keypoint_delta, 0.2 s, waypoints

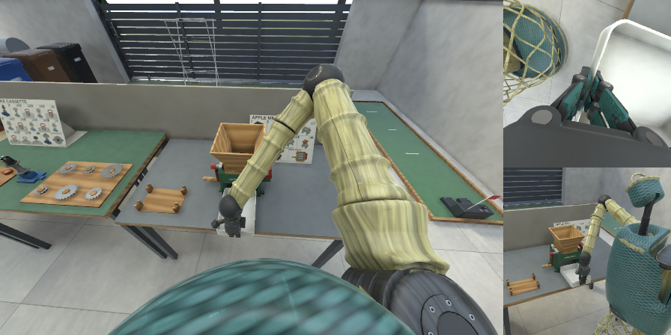R -75 750 315, -1 100 1, 6 -1 100, 3. Base. Head -19 46. Camera 792, 0 72 70, 100 0 0

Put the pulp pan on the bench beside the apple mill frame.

R503506542501499506500499497 B500500500
